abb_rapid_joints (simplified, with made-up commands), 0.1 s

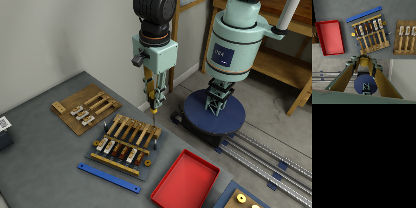R joints -4 38 105 0 37 12, 785 46 232, 0 0 -100, -14 -99 0, 31. Torso joints 148. Base. Camera 1207 422 785, -53 -46 -72, -66 75 1
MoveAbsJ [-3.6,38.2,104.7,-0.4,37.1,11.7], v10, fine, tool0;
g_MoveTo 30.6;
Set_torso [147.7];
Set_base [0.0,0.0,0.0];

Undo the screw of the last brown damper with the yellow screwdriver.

MoveAbsJ [-3.6,38.2,104.7,-0.3,37.2,31.4], v10, fine, tool0;
g_MoveTo 21.7;
Set_base [0.0,0.2,0.0];
